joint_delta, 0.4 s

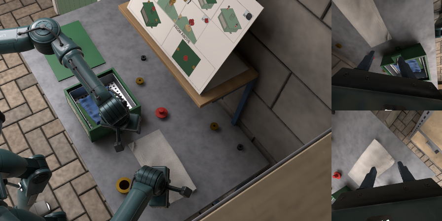R joints 94 62 -109 100 -101 59 70, 518 -326 107, 31 5 -95, -46 -87 -19, 60. L joints 93 -10 -100 68 80 -89 133, 487 -93 151, 25 18 -95, -80 59 -9, 66. Torso joints 404. Base. Camera 293 -636 1173, 28 46 -84, 90 -44 6

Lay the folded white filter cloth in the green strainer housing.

R527421481420583547372500 L521616542592575513351513 T497
